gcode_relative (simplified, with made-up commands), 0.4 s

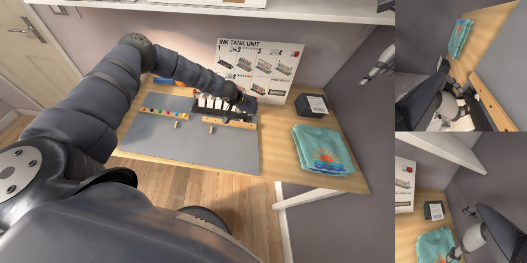R 701 -260 342, 0 0 -100, 89 -46 0, 96, tips 15 -12 123, 21 106 124, 4 106 125, -13 107 122, -28 104 102. L 637 46 75, 44 11 -89, -23 97 0, 20, tips 15 -23 124, 15 -71 126, 6 -44 74, -10 -40 66, -21 -39 59. Base. Head 27 56. Camera 114 32 620, 50 25 -83, 46 -89 0

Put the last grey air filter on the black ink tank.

T2 G91 G1 X-0.2 Y-0.5 Z-20.1 A0.0 B0.0 C0.0 S19.7
